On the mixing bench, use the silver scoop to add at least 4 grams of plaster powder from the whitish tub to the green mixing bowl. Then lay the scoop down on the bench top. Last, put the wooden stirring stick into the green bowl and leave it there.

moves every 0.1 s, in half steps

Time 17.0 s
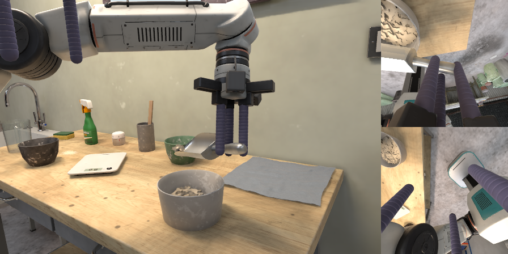C512 R445497341500600500531500405116e436459247 L515541371492594467587490452031e422487377

L500486496486498493500
L502484496479498489500
L502480496473498485500
L500478498469498483500
L498476498469498483500
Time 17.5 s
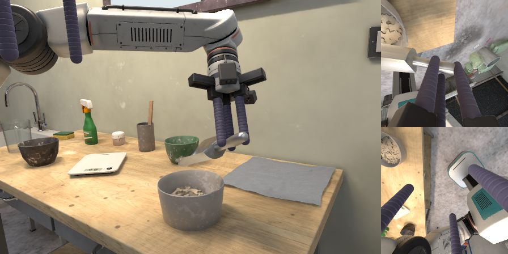C512 R445497342500600500531500405116e436459247 L516536371504584446585469458031e416483386

L498478502469498483500
L494482504469498483500
L492484506469500481500
L490488508469500481500
L486492511469500481500
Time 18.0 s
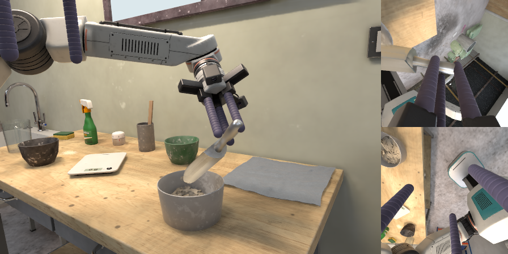C512 R445497342500600500531500405116e436459247 L515532373518562424578444472031e408482400

L485504513473500479500
L483516513475500479500
R498498496 L484528511479502485500e488530541
L486534509485502489500e497528528
L492532504
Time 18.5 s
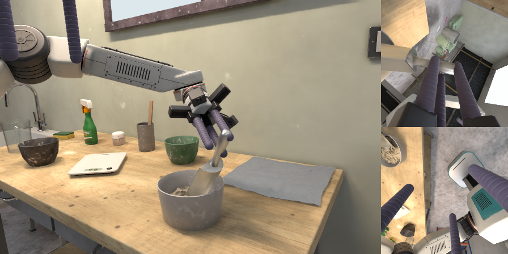C512 R445497342500600500531500405116e436459247 L511539377525543413568428484031e401487413

L494526500500500502500
L498524494510500510500
L502524492519500515500
L500524494521500517500
L498524496519500517500
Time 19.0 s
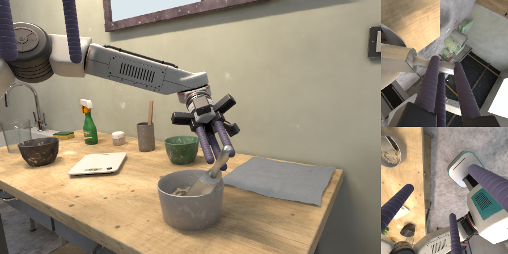C512 R445497341500600500531500405116e436459247 L511547376520555419575439476031e404487409

L496520500515500513500
L496512500510500508500
L496504500
hold
L498498498
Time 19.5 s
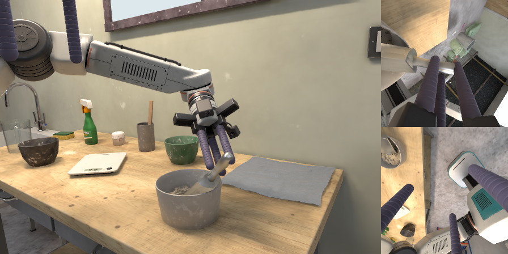C512 R445497342500600500531500405116e436459247 L511549376517561423578444473031e406486406

hold
hold
hold
hold
hold
